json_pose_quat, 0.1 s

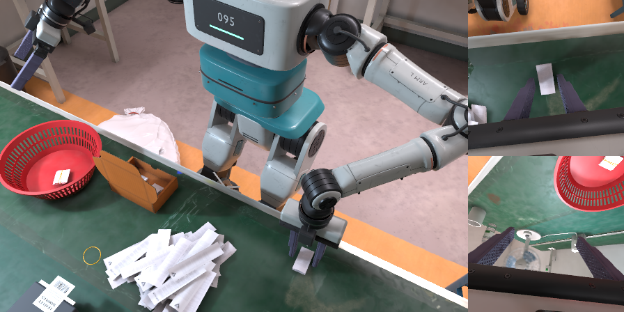R 457 -439 273, 58 -43 -70, 59 81 -1, 128. L 341 374 28, -1 0 -100, -17 99 0, 46. Base. Camera 797 526 881, -53 -41 -74, -61 79 -1
{"right": {"position": [0.457, -0.439, 0.273], "rotation": [0.368, 0.283, 0.877, -0.125], "gripper": 0.128}, "left": {"position": [0.341, 0.374, 0.028], "rotation": [0.004, 0.087, -0.996, 0.001], "gripper": 0.046}, "base": [0.000, 0.000, 0.000]}

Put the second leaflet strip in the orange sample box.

{"left": {"position": [0.342, 0.374, 0.014], "rotation": [0.001, 0.089, -0.996, -0.001]}}
